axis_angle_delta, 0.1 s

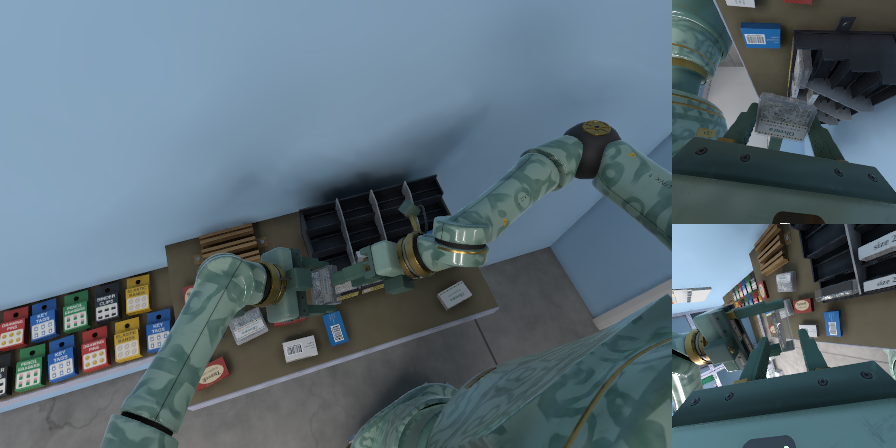R 388 103 197, 37 62 -69, -18 -68 -71, 40. L 408 137 161, -16 -69 -71, 91 -38 17, 66. Base. Camera 183 276 869, 40 -28 -87, -53 -85 3

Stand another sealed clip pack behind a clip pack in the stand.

right position: 0.1 0.2 -0.3; rotation: -1.00 0.01 0.02 0.5
left position: 0.0 0.0 0.0; rotation: 0.07 -0.63 -0.77 0.1; gripper: 6.3
base: 0.0 0.0 0.0
